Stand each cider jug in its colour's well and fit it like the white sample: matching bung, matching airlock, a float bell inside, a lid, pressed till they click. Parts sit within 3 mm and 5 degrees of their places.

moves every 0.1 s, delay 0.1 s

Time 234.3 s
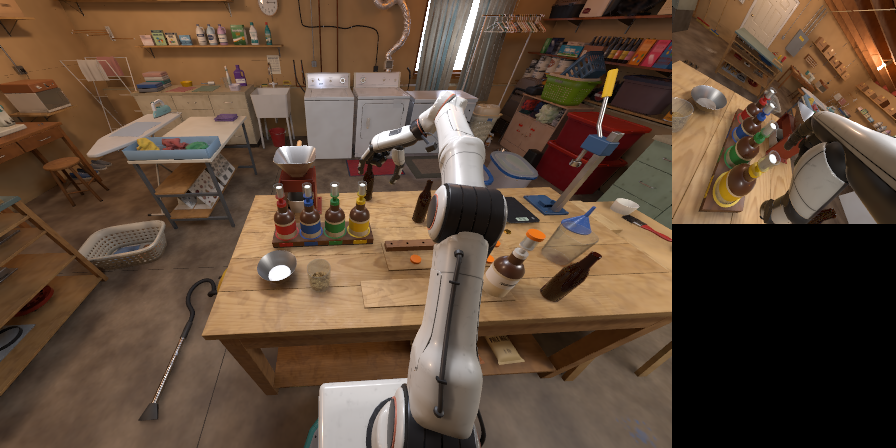C541 R536604436490598515406485532067t522506677i522627678m509562605r486557594l470555585e552558321

R467492493497518501500
R465495493497519501500
R465496491498518501500
R466497491498518501500
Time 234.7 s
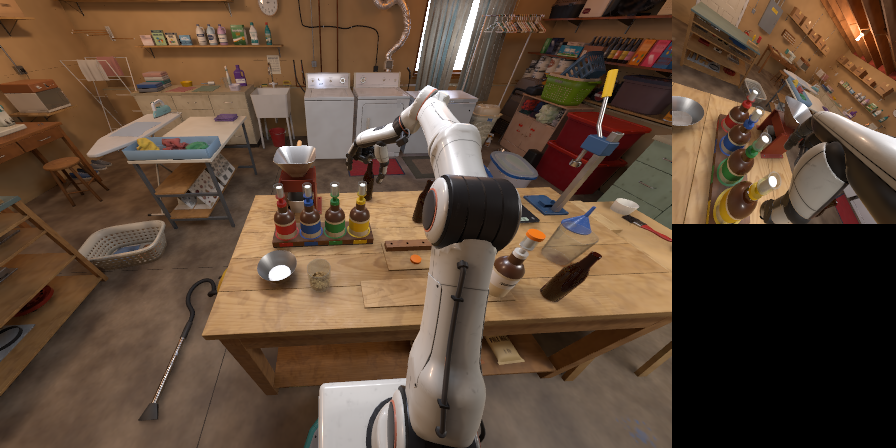C541 R522601433493599511420487559067t522506677i522627678m509562605r486557594l470555585e542546306

R466497492497518502500
R466497492497518502500
R467498492498518502500
R466497491498518502500
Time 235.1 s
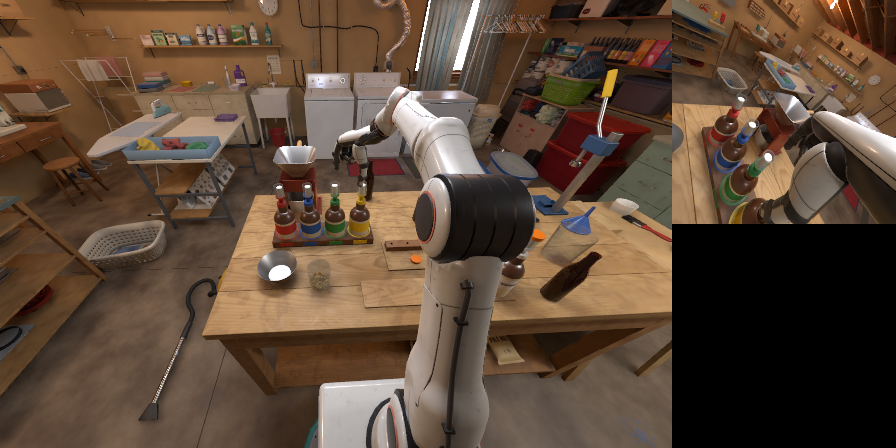C541 R507600430493599508440490579067t522506677i522627678m509562605r486557594l470555585e536541297

R466498491498518502500
R466498492498518502500
R466497492499518503500
R467497492499518503500
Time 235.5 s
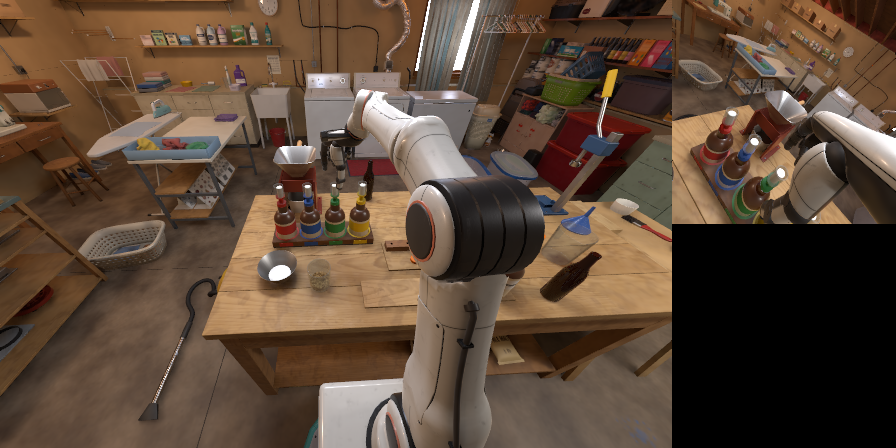C541 R492600427491599506464491593067t522506677i522627678m509562605r486557594l470555585e532539291

R467498491499518503500
R467501491498518503500
R469504492498517503500
R475509494499515503500
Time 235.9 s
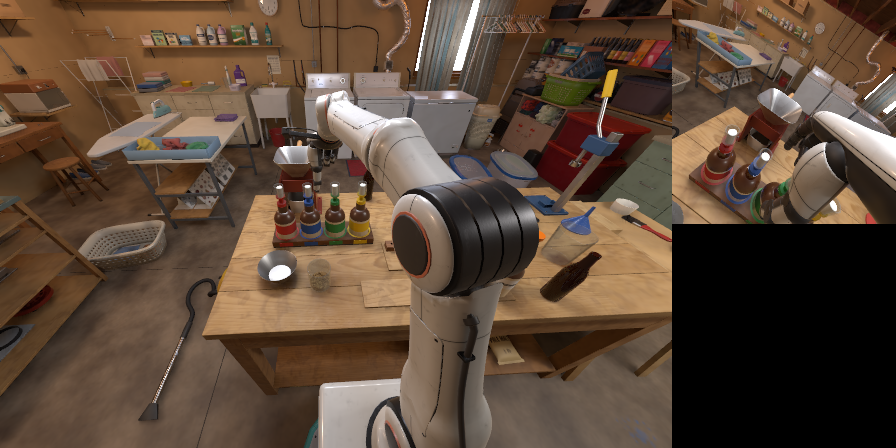C541 R479600424488599506488492599067t522506677i522627678m509562605r486557594l470555585e528538289

R482515495500511502500
R491516496500506501500
R497513497
R501507499
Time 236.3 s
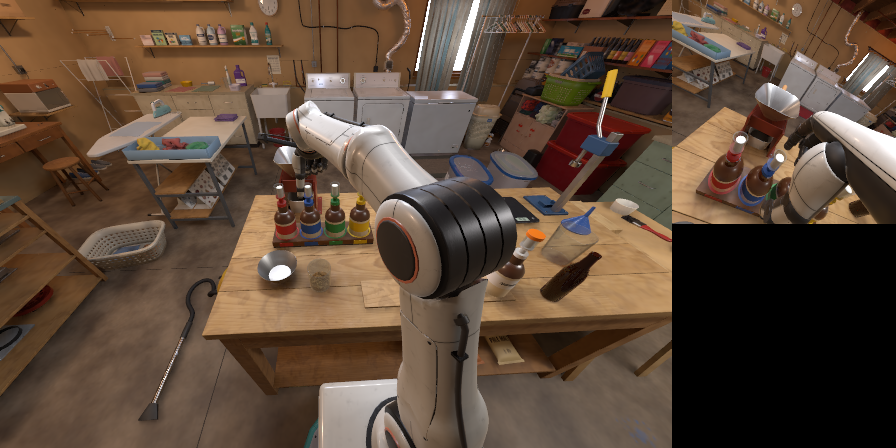C541 R470606422487599508505493600067t522506677i522627678m509562605r486557594l470555585e525539289

R502503499
hold
hold
hold
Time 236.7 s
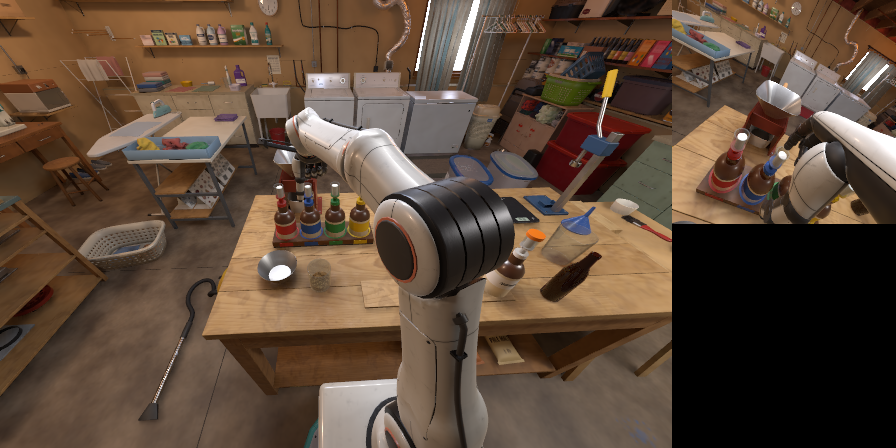C541 R470608423486599508505493600067t522506677i522627678m509562605r486557594l470555585e525539290

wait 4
R505506497
R507514496
R505515496
R502510498
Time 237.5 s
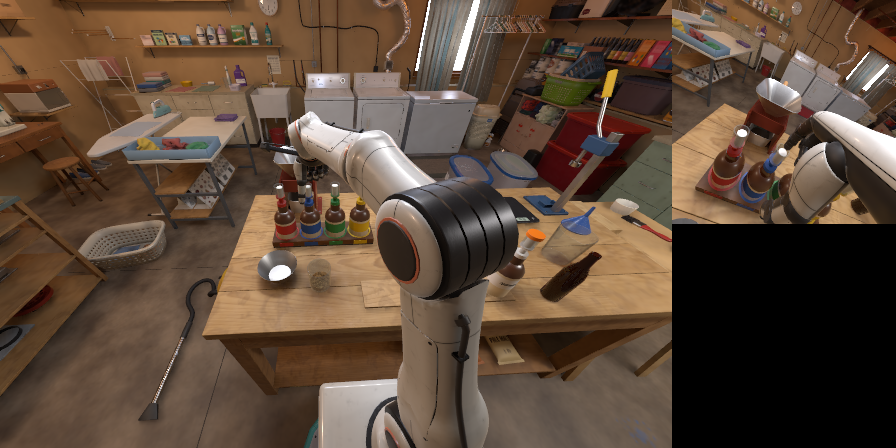C541 R472612422487599508505493600067t522506677i522627678m509562605r486557594l470555585e525538289

R501506499
R501503499
hold
R499499499
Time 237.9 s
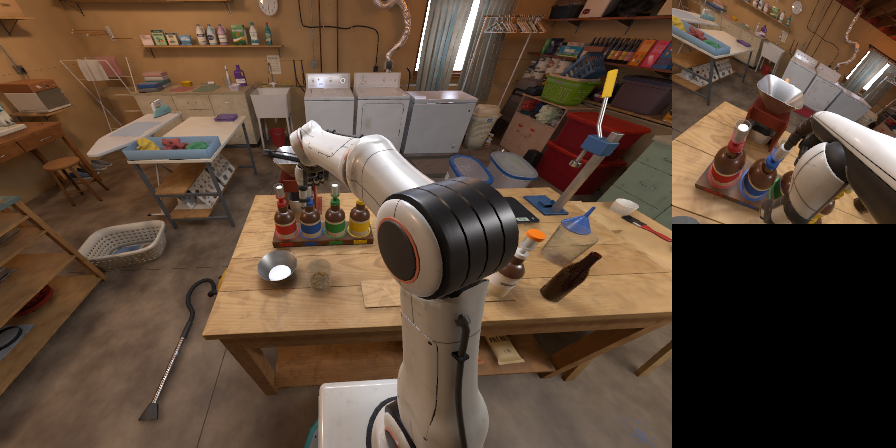C541 R472615422486599508505493600067t522506677i522627678m509562605r486557594l470555585e525539289

hold
R499499499
R499499499
R498499499
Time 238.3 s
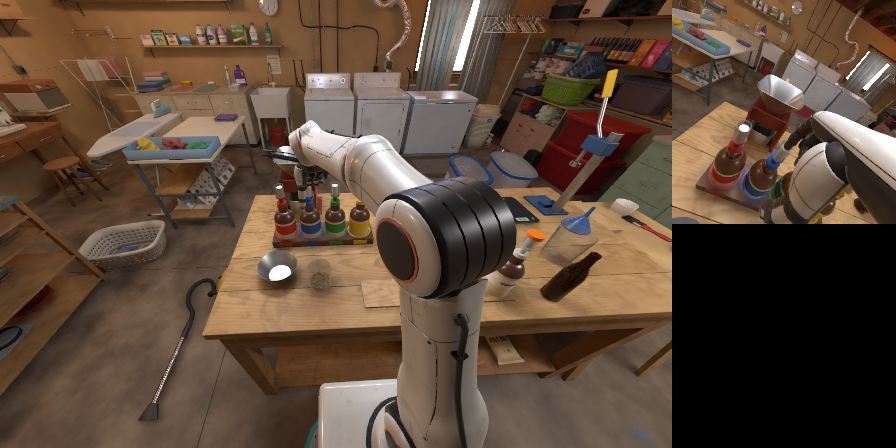C541 R471615422486599508505493600067t522506677i522627678m509562605r486557594l470555585e525539290

R499497499
R501493499
R502484500
R502478500
